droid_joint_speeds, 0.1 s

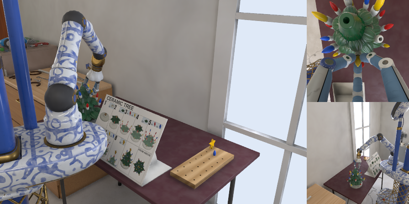R joints -64 37 -7 94 31 44 50, 274 504 961, -17 29 -94, 95 -19 -23, 10, tips 0 -13 147, 11 7 147, -11 6 147. Torso joints 571. Base. Camera -26 -1046 1514, 38 85 -37, 92 -40 1

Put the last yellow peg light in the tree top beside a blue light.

[0.00, -0.02, 0.00, 0.01, 0.00, 0.01, 0.00, 0.92, 0.000, -0.010, 0.002, 0.000, 0.000, 0.000, 0.000, 0.000, 0.000, 0.000, 0.000, 0.000, 0.00]
